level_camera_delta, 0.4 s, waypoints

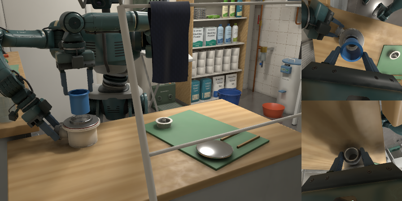R -321 409 860, 58 81 3, -6 0 100, 50. L -238 259 866, -1 100 0, 90 1 44, 68. Base. Camera 444, -1 33 94, 100 2 0

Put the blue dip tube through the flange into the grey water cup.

R500500500500500500490 L500526498500500500490 B500500500
